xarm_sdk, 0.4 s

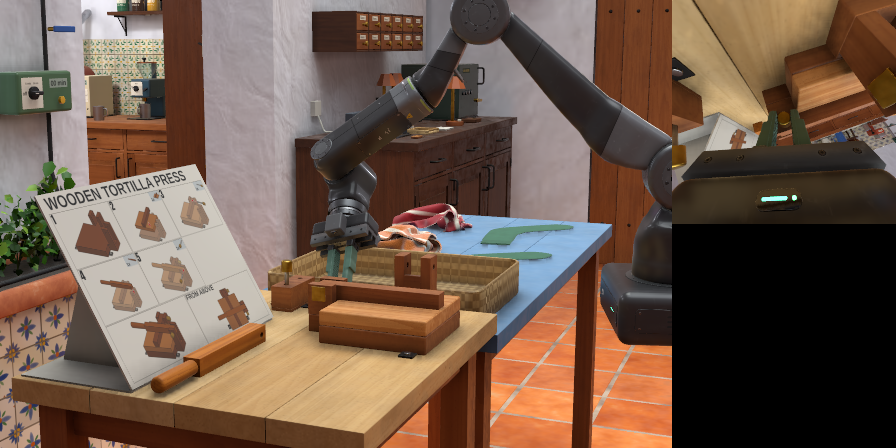R 636 80 70, 2 71 -70, -92 28 26, 18. Base. Camera 424 1796 468, 12 -98 -17, -99 -12 0
arm.set_servo_cartesian([635.5, 79.9, 69.6, 159.6, 41.4, -120.7])
arm.set_gripper_position(143)
base.move(0.0, 0.0, 0.0)

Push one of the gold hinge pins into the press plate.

arm.set_servo_cartesian([635.9, 81.2, 69.9, 159.8, 41.8, -120.5])
arm.set_gripper_position(258)
base.move(0.1, 0.0, 0.0)
